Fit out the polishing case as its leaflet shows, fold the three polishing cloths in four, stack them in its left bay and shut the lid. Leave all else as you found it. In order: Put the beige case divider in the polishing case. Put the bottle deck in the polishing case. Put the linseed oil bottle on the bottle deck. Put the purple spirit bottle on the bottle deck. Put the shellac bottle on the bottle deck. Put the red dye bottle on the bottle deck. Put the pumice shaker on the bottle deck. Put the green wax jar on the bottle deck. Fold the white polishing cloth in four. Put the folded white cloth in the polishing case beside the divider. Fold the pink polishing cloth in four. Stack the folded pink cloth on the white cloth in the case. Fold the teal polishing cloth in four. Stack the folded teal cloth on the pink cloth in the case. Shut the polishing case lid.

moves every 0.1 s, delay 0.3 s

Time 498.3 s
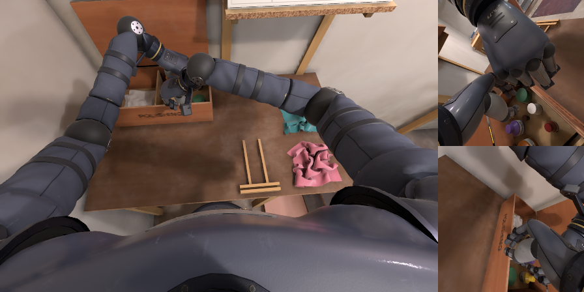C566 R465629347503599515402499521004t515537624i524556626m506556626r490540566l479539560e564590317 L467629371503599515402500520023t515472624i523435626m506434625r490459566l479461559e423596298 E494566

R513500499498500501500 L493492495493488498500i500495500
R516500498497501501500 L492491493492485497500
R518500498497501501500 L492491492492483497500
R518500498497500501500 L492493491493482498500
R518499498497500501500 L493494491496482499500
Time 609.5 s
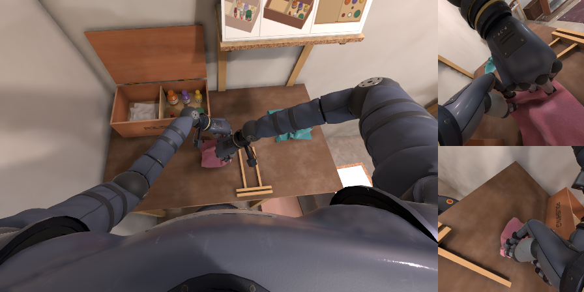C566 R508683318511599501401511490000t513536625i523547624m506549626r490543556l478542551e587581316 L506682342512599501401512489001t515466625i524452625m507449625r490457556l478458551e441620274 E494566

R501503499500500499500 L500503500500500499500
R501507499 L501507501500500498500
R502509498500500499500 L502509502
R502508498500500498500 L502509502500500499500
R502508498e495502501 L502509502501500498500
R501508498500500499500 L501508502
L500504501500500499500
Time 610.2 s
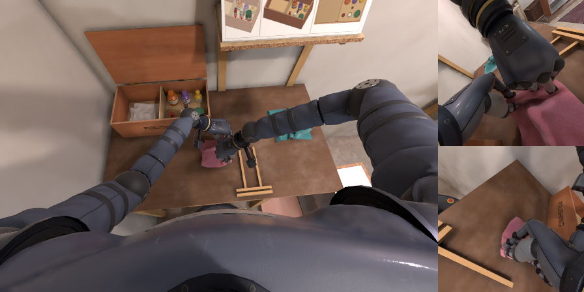C566 R509686318513599501401513490000t513536625i523547624m506549626r490543556l478542551e585582315 L507685342514599501402514489001t515466625i525452625m507449625r490457556l478458551e443619275 E494566

R501502499500500499500
L500500500
hold
hold
Rt503515495i499496498m500495497 Lt501486496
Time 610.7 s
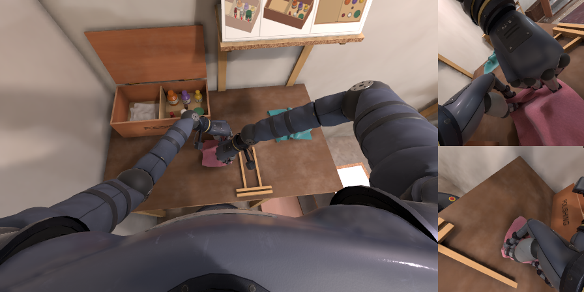C566 R510688317515599501402515490000t513536625i523547624m506549626r490543556l478542551e584583315 L507688343516599502402516489001t515466625i525451625m507449625r490457556l478458551e444619275 E494566

R499500500t503509497i500502500m500501498r500499502l500499501 L499500500t501491497i499500499m499501498r500501502l500501501
Rt502497499i501514502m500512500r500498505l501498505 Lt500501499i501490501m500491500r500501504l501502505
Rt502489499i501517501m500518500r500496507 Lt500507499i500484501m500485500r500503507l501503506
Rt501486500i501520500m500517501r500498507l501499506 Lt500510500i499483500m500485500r500502507l501501506
Rt500490500i500513499m500510500l500499504 Li499490499m500492500r500501505
Rr500501503 L500500500t500503500r500500502l500500502
Rm500501500 Lr500500502l500500502
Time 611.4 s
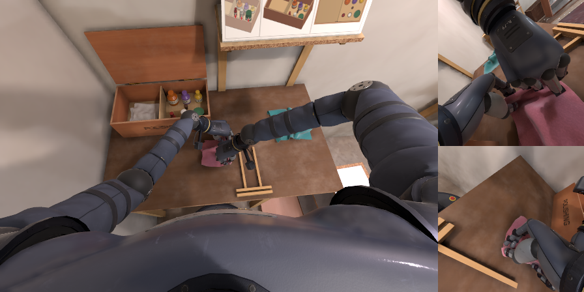C566 R510688317515599501402515490016t515531624i524560626m506563625r490540562l479540556e584583315 L507688343516599502402516489015t515469624i525439626m507438625r490459562l479461556e444619275 E494566

Rr500500501l500500501 Lr500500501
hold
R499500500 L499500500
Rt500501500
R499500499 L498500500
R499500499
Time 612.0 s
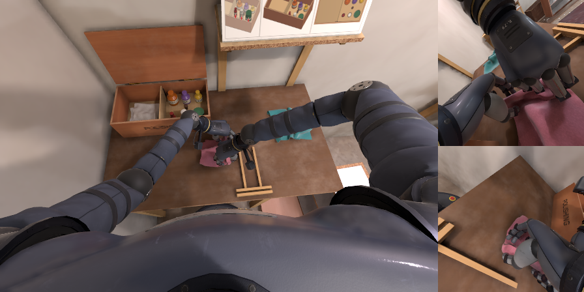C566 R509688317515599501402515490031t515524624i524569625m506569625r490540566l478539560e584583315 L507688343516599502402516489026t515474624i524432625m507433625r490460566l478461560e444619275 E494566

hold
R499500500 L499500499
R499500500
hold
R499499500
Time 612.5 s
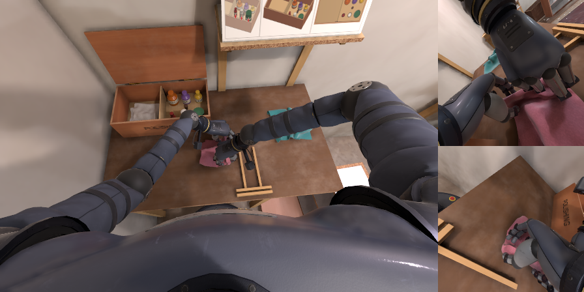C566 R509688317515599501402515490030t515525624i524569625m506569625r490540566l478539560e584583315 L506688343516599502402516489026t515474624i524432625m507433625r490460566l478461560e444619275 E494566

hold
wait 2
R500491499500500502500 L500490500500500502500
R500481499500500504500 L499481500500500504500
R500477499500500505500 L499477500499500505500
R499477497499500506500 L499477500499500505500
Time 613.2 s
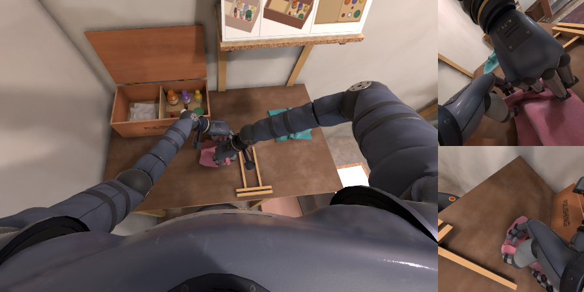C566 R509687317514599501402514490030t515525624i524569625m506569625r490540566l478539560e584583315 L506687343515599502402515489026t515474624i524432625m507433625r490460566l478461560e443619275 E494566

R499478497499500506500 L498477501499500506500
R498480497499500505500 L497480500499500506500
R498487498 L498487500
R499495499500500501500 L499495500500500501500
hold
